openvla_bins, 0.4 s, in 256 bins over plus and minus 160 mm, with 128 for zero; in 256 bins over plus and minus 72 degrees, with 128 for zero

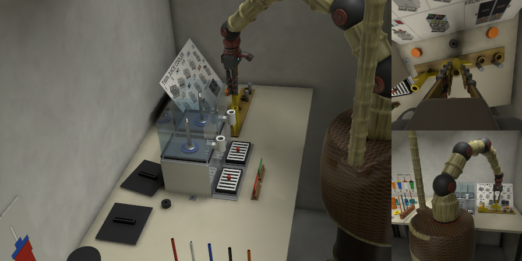R 170 -184 2024, 10 81 58, 43 -56 71, 22. Base. Camera 1164, -10 -81 -58

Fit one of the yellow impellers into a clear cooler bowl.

111 98 78 128 126 127 33 128 128 128
